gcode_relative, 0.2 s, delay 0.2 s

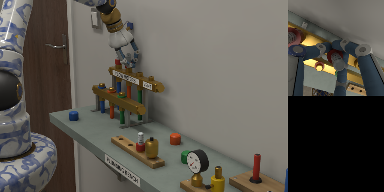R 647 -17 194, 36 -15 -92, -42 -91 -2, 16, tips 0 -17 143, 11 -6 143, 1 18 142. Base. Camera -685 -932 541, 81 52 -28, 54 -84 0

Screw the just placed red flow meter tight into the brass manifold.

G91 G1 X-12.4 Y-5.2 Z22.7 A-0.4 B1.1 C0.4 S61.9
M100 (index) 3.2 5.2 -0.4
M100 (middle) -8.1 0.6 -0.3
M100 (base) -0.3 0.2 0.1
